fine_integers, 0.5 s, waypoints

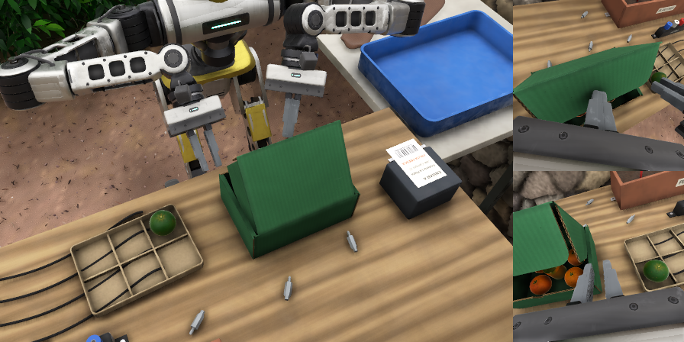R 461 -165 1002, 80 4 -60, 4 -100 -1, 16. L 477 -8 1048, 57 -37 -74, -54 -84 1, 0. Camera 1004 -308 1724, -55 24 -80, 39 92 2
46132,-16512,100249,-27835,-507,-13977,1619,47720,-762,104794,26420,-7663,10214,0

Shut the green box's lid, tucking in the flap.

51524,-16675,105921,-27203,-5136,-11931,19,47925,-661,104541,26503,-7623,10145,36
